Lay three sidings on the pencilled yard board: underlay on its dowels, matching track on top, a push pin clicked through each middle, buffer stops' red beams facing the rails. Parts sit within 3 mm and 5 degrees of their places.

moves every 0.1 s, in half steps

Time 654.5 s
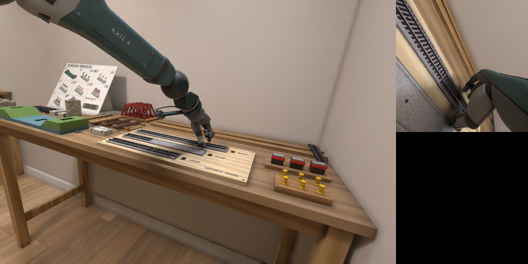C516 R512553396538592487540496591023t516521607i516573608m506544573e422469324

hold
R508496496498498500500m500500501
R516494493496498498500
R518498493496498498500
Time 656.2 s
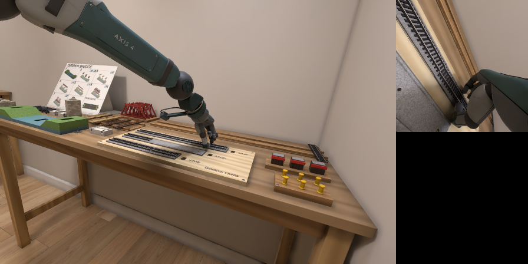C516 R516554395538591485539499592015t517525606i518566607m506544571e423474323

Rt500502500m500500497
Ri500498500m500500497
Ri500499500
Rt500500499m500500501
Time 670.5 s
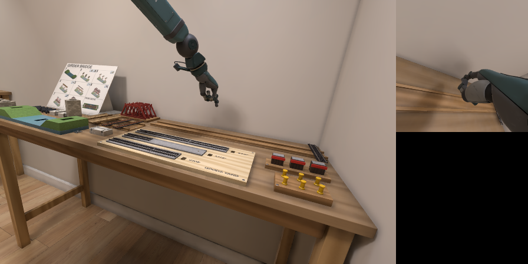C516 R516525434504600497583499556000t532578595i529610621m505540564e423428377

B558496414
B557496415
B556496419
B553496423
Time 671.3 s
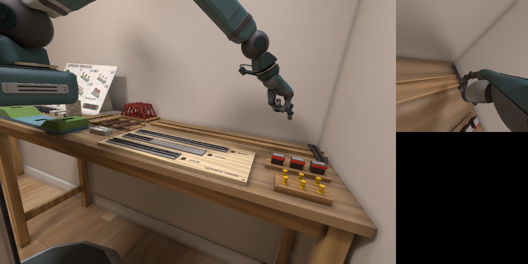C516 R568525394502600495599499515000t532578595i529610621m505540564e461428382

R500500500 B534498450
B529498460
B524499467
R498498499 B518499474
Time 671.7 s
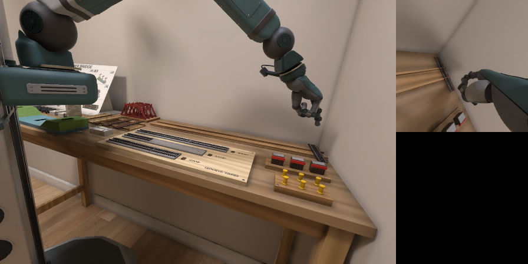C516 R579525381502600495600499504000t532578595i529610621m505540564e473428380

R498498501 B513499482
B507499489
hold
hold
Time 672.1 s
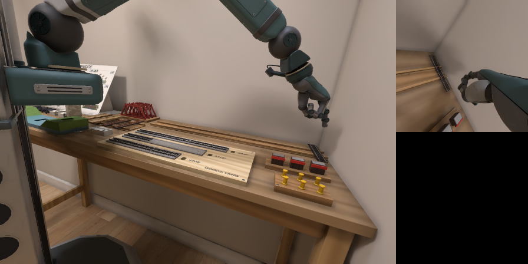C516 R581525379502600495600499502000t532578595i529610621m505540564e476428380

hold
hold
hold
hold
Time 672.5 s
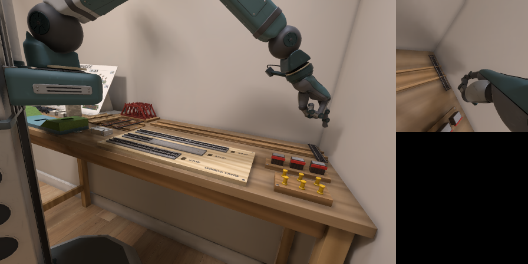C516 R581525378502600495600499502000t532578595i529610621m505540564e476428380

hold
hold
hold
R506510522502498500500 B500500500
R511522545504498501500
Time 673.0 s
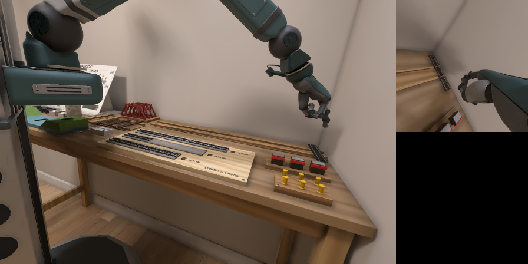C516 R582526379502600496600499502000t532578595i529610621m505540564e476429380

R518536571506496501500
R520540582506496501500
R514534570506496501500
R509522549
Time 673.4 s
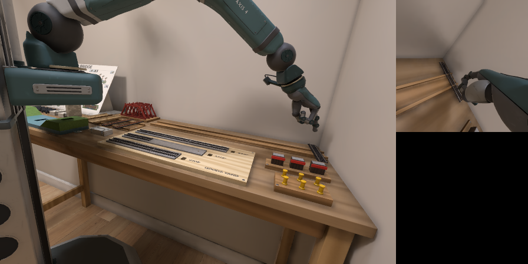C516 R585533394500600500600500505000t532578595i529610621m505540564e480436386

R503510525
hold
R500502502500500500500
R500500500
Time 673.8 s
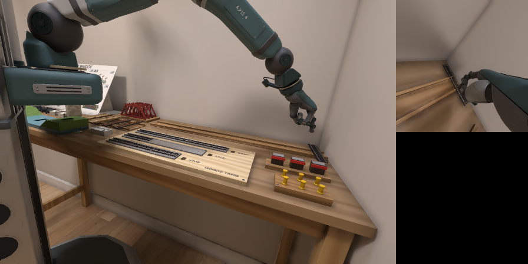C516 R586534397500600501600500505000t532578595i529610621m505540564e481437387

hold
hold
hold
R514520501
R528540504
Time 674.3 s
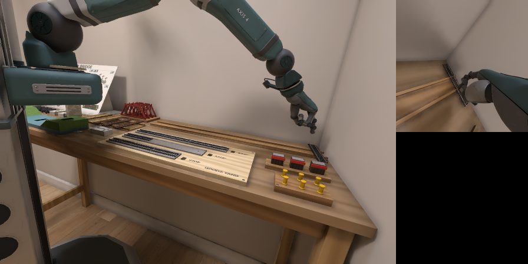C516 R587537397500600501600500505000t532578595i529610621m505540564e482439387

R540556504
R542558504
R532550504
R520538502
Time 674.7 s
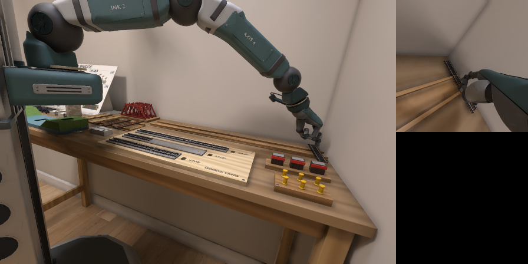C516 R595548398500600501600500505000t532578595i529610621m505540564e487454388

R508524502
R502518500
R500512500
R498510500
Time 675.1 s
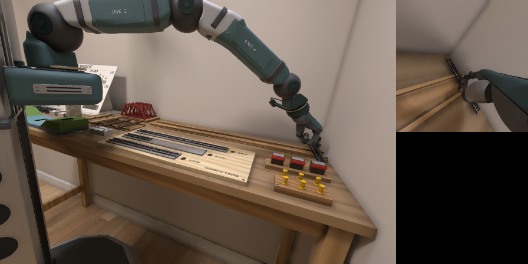C516 R595551398500600501600500505000t532578595i529610621m505540564e488458388

R496504501
R491500504500498500500
R484500507
R478500510
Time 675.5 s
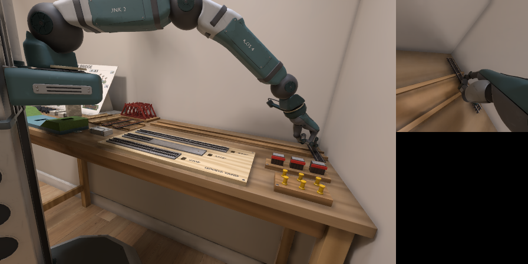C516 R593552399500600501600500506000t532578595i529610621m505540564e488456388

R476498509500498500500
R478498510
R480500510500498500500
R478502510
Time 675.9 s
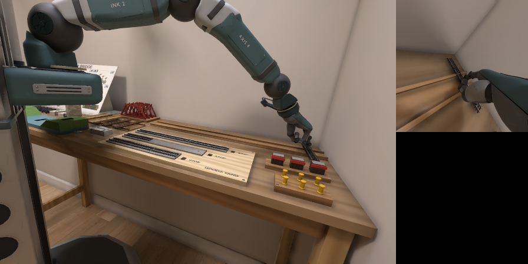C516 R588552401501600501600499507000t532578595i529610621m505540564e486451389

R476500509500498500500i499499501
R476500509
R482500509
R487500505
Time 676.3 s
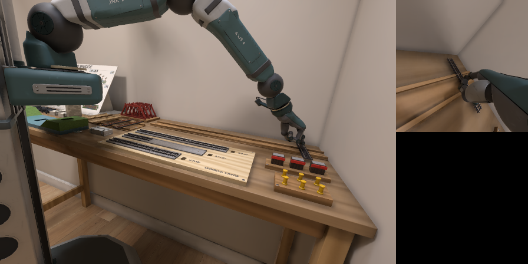C516 R584552402501600501600499508000t532578595i528610621m505540564e485447390

R493492503
R498484502
R500472500i501500500
R500464500
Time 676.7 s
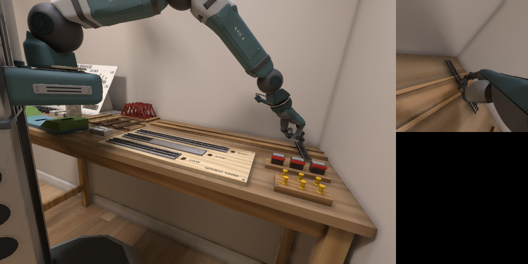C516 R583548403501600501600499508000t532578595i529609622m505540564e484444390

R500460500
R500464500
R500478500
hold
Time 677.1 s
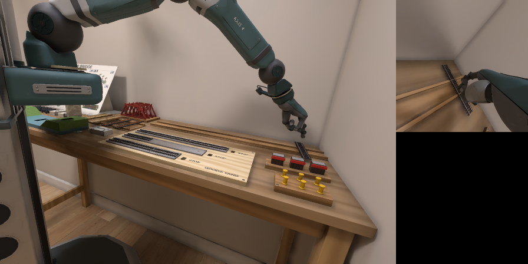C516 R583541403501600501600499508000t532578595i529609622m505540564e482440390

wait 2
Rt500498502i499500500
Rt499484517i496500501m500500502
Rt494457530i491498502m501501505
Rt489430528i490497502m501502507
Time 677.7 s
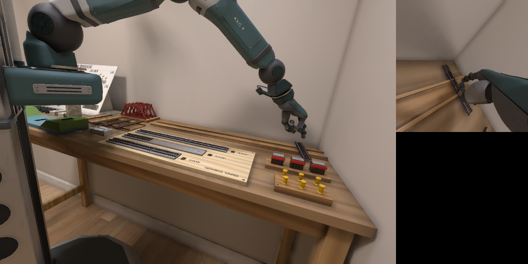C516 R583542403500600501600500508000t532564610i525610622m505540566e482440390

Rt485426514i491496502m501501506
Rt487446501i494497501m500503506
Rm500502504
hold
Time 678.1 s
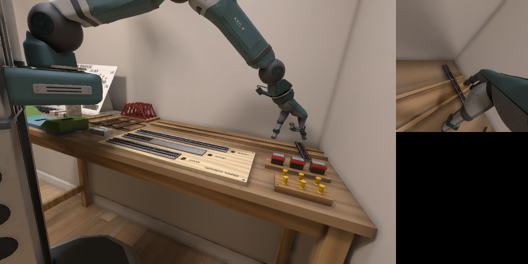C516 R583542403500600501600500508068t516492624i516606624m506543573e482440390

Rt499496499
R504500499502502500500t500505501i500498501
R511498496506510499500t500503501i500498501
R519498496513518498500t500506501i500495501
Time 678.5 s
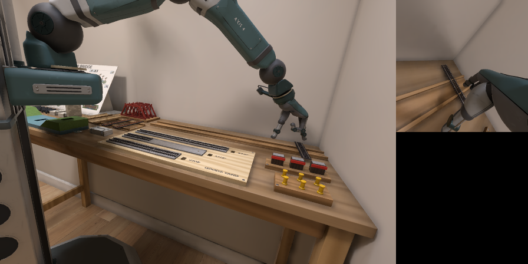C516 R584542402500600503600499505067t516491624i515603625m506544574e482441389

R525496495517522497500t500505501
R527498495517524497500t500511500i500489500
R528498493517524497500t500510498
R528498493519524498500t500510495
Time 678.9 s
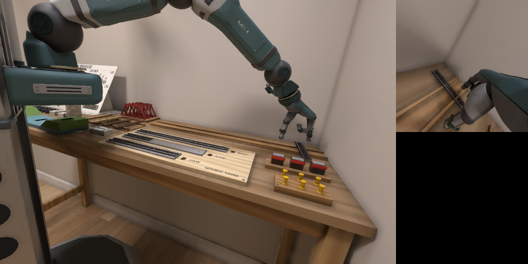C516 R590541402503599514599498489050t516502625i515590626m506544574e484444388

R528496493519526496500t500509489i500493489
R526498493519524496500t500511484i500489482
R526498493519524498500t500510486i500490483
R524498493517520497500t500509491i501492490
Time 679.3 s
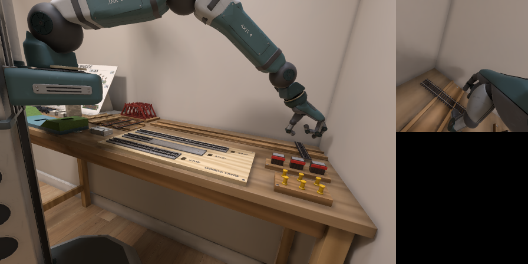C516 R596540401509596527596499471031t516515610i516578610m506544574e486448387

R517500495513516498500t500502498i500500501m500500499
R511498496507510497500t500503499i500497500m500500501
Ri500498499m500500499
Rt500504499i501495497m500500497
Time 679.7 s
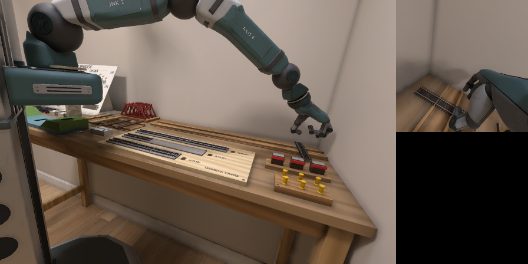C516 R599540400512594532593500464025t516519607i516575608m506544574e486450387

R500500500500500500500t500501500i500498500m501500500
Ri500498500m500500501
Rt500499500i500500501
Ri500501500
Ri500501500
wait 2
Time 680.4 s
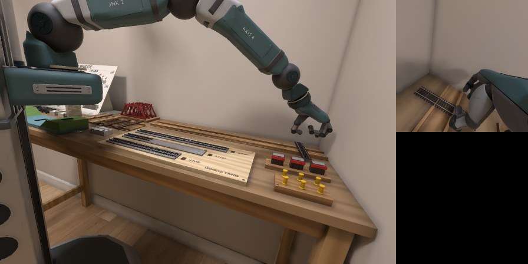C516 R599540400512594532593500464023t516520606i517573608m506544574e486450387

R503520515
R507540528502498498500
R508548532
R509544526502500498500
